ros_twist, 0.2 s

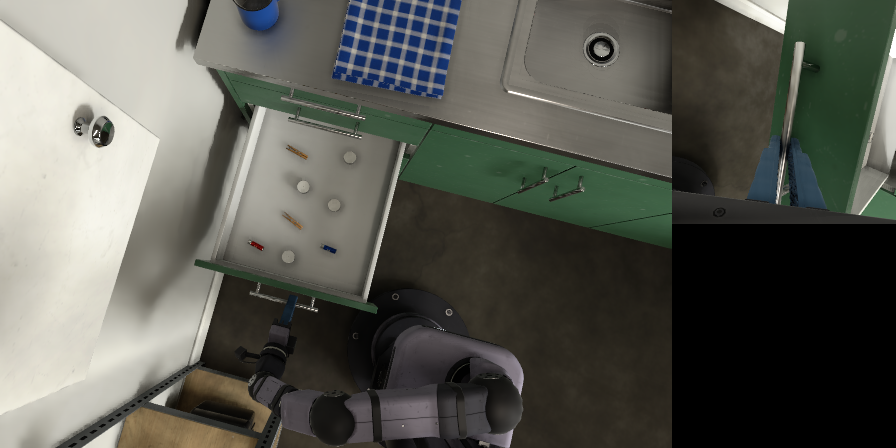R 109 450 32, 70 1 -71, 71 0 70, 12. Camera 225 346 1308, 10 3 -99, 25 -97 0

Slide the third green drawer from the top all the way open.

twist: {linear: {x: -0.005, y: -0.001, z: 0.000}, angular: {x: 0.00, y: 0.00, z: 0.00}}
gripper: {position: 0.000}
